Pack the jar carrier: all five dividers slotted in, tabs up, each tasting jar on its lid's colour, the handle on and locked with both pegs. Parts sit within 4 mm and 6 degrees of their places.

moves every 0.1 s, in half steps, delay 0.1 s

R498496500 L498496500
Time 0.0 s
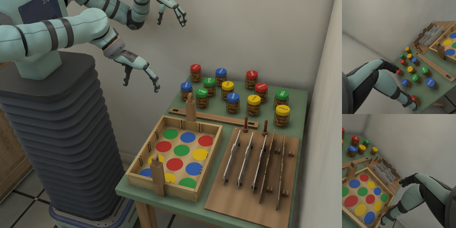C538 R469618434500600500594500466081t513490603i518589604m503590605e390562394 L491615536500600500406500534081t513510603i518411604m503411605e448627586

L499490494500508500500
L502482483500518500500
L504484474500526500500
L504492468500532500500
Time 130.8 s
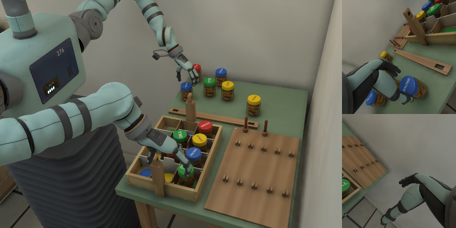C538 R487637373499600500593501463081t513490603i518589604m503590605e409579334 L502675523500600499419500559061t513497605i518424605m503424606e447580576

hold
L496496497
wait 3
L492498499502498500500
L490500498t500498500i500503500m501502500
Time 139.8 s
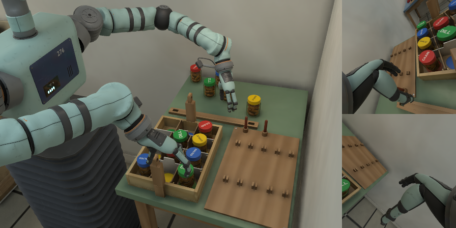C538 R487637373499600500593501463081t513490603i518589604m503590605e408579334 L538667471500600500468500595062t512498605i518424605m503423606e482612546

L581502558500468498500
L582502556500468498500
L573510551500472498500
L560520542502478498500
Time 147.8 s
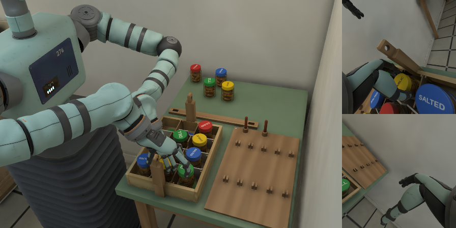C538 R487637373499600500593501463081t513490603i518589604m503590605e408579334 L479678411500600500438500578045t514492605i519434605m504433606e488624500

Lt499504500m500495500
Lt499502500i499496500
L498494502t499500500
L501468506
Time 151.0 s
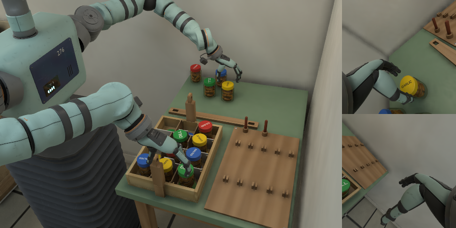C538 R487637373499600500593501463081t513490603i518589604m503590605e409579334 L545674519500600499401500511062t513498605i518424606m503424606e468599565

L496496499
hold
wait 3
L498496498
L497496495
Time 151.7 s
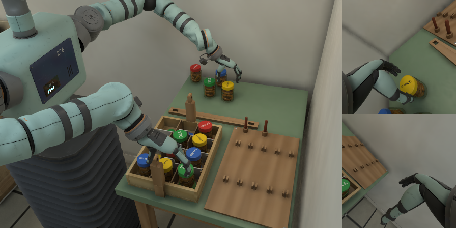C538 R487637373499600500593501463081t513490603i518589604m503590605e409579334 L544674519500600499401500511062t513498605i518424606m503424606e468599565

L496496497
hold
L498496500500498500500
hold
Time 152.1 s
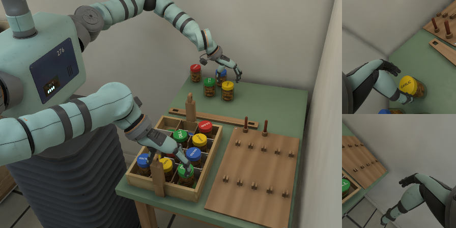C538 R487637373499600500593501463081t513490603i518589604m503590605e409579334 L544674519500600499401500511062t513498605i518424606m503424606e469599565

L496504497t500496500i500504500m500505500
L496524497502500500500e507510493
L496532497t500496500i500504500
L498522498t500496500i500504500m500505500
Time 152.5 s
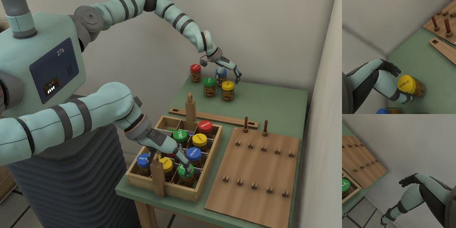C538 R487637373499600500593501463081t513490603i518589604m503590605e409579334 L544677519500600500400500510056t513495605i518426605m503427606e469600564

L498508500t500496500i500504500m500505500
Lt500496500i500504500m500505500
Lt500496500i500505500m500506500
Lt500496500i500505500m500501500
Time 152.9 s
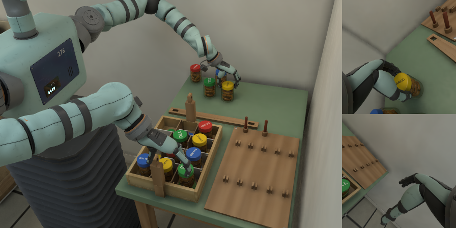C538 R487637373499600500593501463081t513490603i518589604m503590605e408579334 L544681519500600500400500510047t513491605i518431605m504432606e470602564

Lt500501500i500505500
Lt500493499m500504498
Lt501483498i500509499m500508498
Lt502474495i499515497m500510498
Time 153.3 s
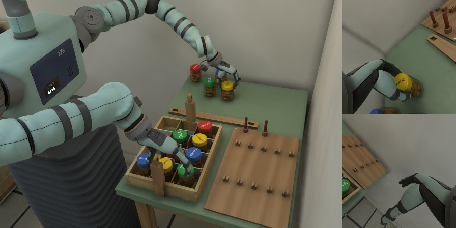C538 R487637373499600500593501463081t513490603i518589604m503590605e408579334 L544681519500600500400500510044t513491605i518434606m503433606e470602563

L498496500
Lt502474494i499516496m500511497
hold
L496482497t500482497i500511498m501509498
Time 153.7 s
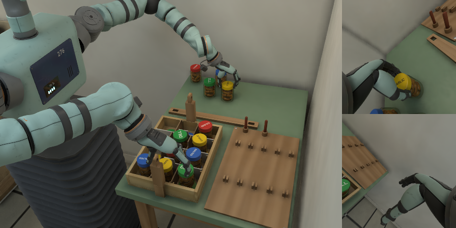C538 R487637373499600500593501463081t513490603i518589604m503590605e408579334 L544681519500600500400500510041t513489605i518435605m503434605e470602563

L495448495500502500500
L491420482500506498500
L482408461500512498500t501478496i499512498
L475414441500520500500t501476495i499514497m500510498
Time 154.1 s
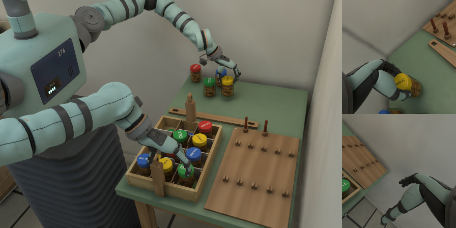C538 R487637373499600500593501463081t513490603i518589604m503590605e408579334 L544671517500600500401500512041t513489605i518436605m503435605e469597565

L468432424500526502500t501474494i499515497m500511498
L464452411500530500500
L462470402500532500500m501511497
L458482400500534500500
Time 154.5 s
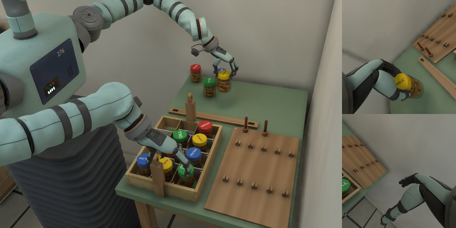C538 R487637373499600500593501463081t513490603i518589604m503590605e409579334 L537657501501600500405500530041t513489605i518436605m503435606e470593564

L456488401500534500500e532510465
L453494403500534502500e533510463
L449494406500534500500
L440496409498536500500
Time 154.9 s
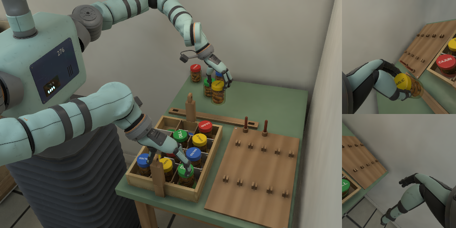C538 R487637373499600500593501463081t513490603i518589604m503590605e408578334 L528655479500600501416500554041t513489605i518436605m503435606e476595557

L436494412498536500500
L430494419500536500500
L423494426500536502500
L416494433500536502500
